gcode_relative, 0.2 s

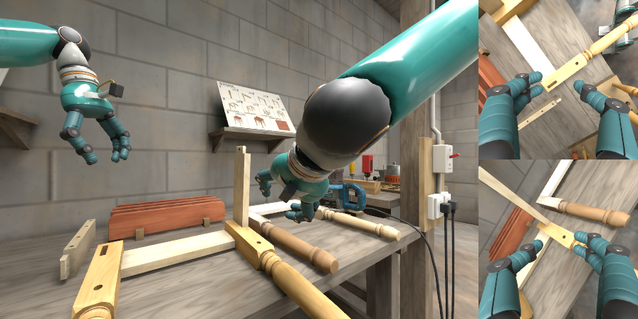R 552 -79 873, 84 8 -54, -27 -80 -53, 46, tips 0 -32 146, 12 31 147, -12 31 147. L 549 285 968, 4 -30 -95, -98 15 -9, 46, tips 0 32 146, 12 -31 147, -12 -31 146. Base. Head 1 0. Camera 183 1 959, 100 1 0, 1 -100 0

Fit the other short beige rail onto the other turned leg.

T2 G91 G1 X0.0 Y0.0 Z0.0 A0.0 B0.0 C0.0 S46.0
M100 (base) -4.6 20.8 -1.6
